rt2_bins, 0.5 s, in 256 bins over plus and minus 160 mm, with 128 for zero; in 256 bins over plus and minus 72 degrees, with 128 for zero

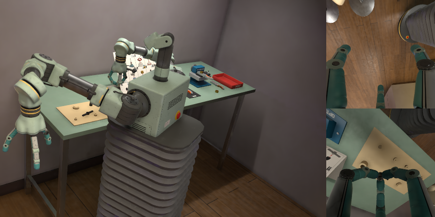R 429 -300 157, 0 0 -100, 26 97 0, 10, tips 0 -14 132, 11 6 132, -11 6 132. L 187 579 257, 0 0 -100, 0 -100 0, 142, tips 0 82 147, 71 -41 147, -71 -41 147. Base. Camera -564 1287 987, 35 -82 -45, -87 -46 18

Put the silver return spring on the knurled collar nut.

0 105 42 149 128 128 128 255 128 128 127 128 128 128 127 128 128 128 128 128 128 128 128 0 128 128 128 128 128 128 128 128 128 128 128 128
